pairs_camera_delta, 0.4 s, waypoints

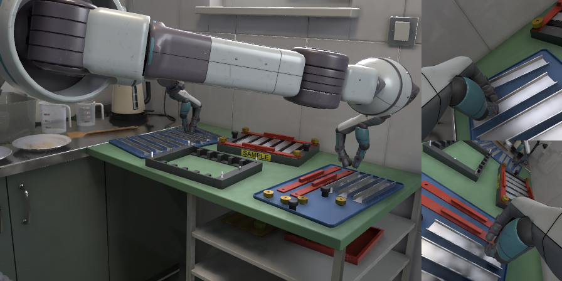R 422 63 1344, 2 97 23, -70 -15 70, 7, tips 21 44 153, 30 72 155, 6 72 155. L -89 -51 1839, -6 97 23, -73 11 -68, 0, tips 21 -47 153, 30 -67 155, 6 -67 155. Base. Camera 477, 2 -96 -27

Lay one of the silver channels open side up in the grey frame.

R: grip=+1 thumb thumb_x=+0 thumb_y=-1 thumb_z=+1 index index_x=+0 index_y=+0 index_z=+1 middle middle_x=+0 middle_y=+0 middle_z=+0 | L: position x=+1 y=-29 z=-8 thumb thumb_x=+2 thumb_y=-16 thumb_z=-6 index index_x=-1 index_y=+11 index_z=-5 middle middle_x=+0 middle_y=+6 middle_z=-3 | base forward=+0 left=+0 turn_left=+0.0
